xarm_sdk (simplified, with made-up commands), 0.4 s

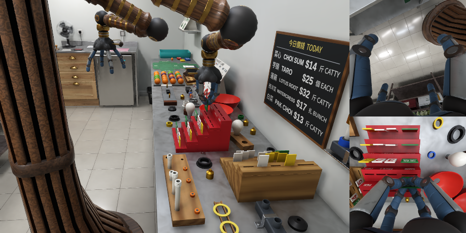R 639 -79 191, 1 -2 -100, 93 36 0, 6, tips 0 -11 178, 11 0 178, -1 14 178, -14 1 179. L 300 504 277, 0 0 -100, 0 -100 0, 195, tips 0 110 179, 110 0 179, 0 -110 179, -110 0 179. Base. Camera -86 -1006 602, 46 79 -39, 87 -50 2
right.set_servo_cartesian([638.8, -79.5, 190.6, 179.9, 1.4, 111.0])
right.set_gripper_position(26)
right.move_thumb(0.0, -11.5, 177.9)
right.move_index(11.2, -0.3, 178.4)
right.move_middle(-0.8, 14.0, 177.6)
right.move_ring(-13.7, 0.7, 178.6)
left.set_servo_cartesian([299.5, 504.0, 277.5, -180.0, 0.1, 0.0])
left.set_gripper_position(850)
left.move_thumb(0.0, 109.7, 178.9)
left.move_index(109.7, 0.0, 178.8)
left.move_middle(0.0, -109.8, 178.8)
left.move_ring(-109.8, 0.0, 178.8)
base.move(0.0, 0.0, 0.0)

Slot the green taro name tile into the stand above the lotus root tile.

right.set_servo_cartesian([638.1, -79.9, 169.9, 179.8, 1.4, 111.0])
right.set_gripper_position(0)
right.move_thumb(0.0, -2.2, 172.7)
right.move_index(-1.7, 1.7, 170.6)
right.move_middle(5.2, 6.7, 173.4)
right.move_ring(-4.3, -6.3, 173.4)
left.set_servo_cartesian([299.4, 503.9, 277.5, -180.0, 0.1, 0.0])
